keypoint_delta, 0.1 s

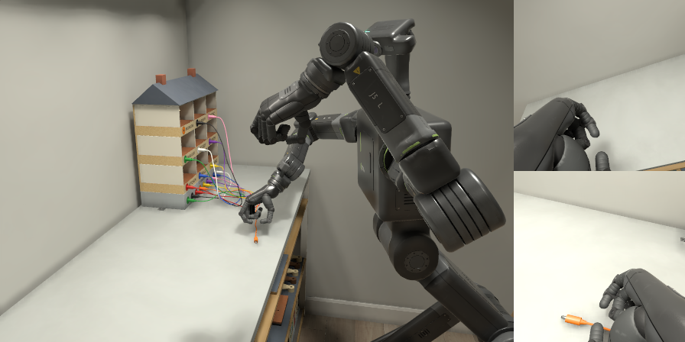R -5 566 1244, -4 85 -53, -100 1 8, 10, tips 17 29 106, 17 65 108, 6 43 74, -10 40 66, -21 39 59. L 43 201 804, 0 96 29, 100 0 -2, 10, tips 17 -29 106, 18 -65 108, 6 -43 74, -10 -40 66, -21 -39 59. Base. Camera 602, 0 30 95, 100 1 0

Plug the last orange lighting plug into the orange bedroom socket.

R496514477509501503500500499t499500500i500499500m500500500r500500500l500500500 L501500500503500500494500501t499500500i500500500m500500500r500500499l500500499
